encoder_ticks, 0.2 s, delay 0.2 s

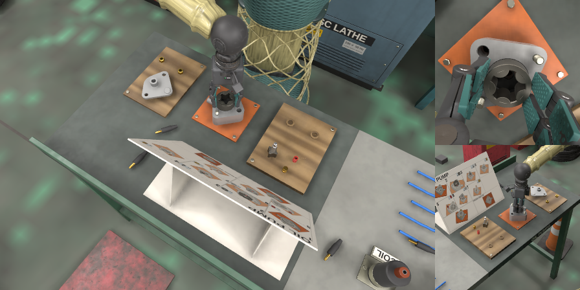R joints 118 37 67 113 107 76 52, 666 -77 78, 3 0 -100, 31 -95 1, 54. Torso joints 526. Camera 1184 45 824, -43 -12 -89, -27 96 0
3392,2464,2810,3334,3265,2917,2638,54,526

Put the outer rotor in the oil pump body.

3401,2458,2796,3332,3271,2909,2746,44,526
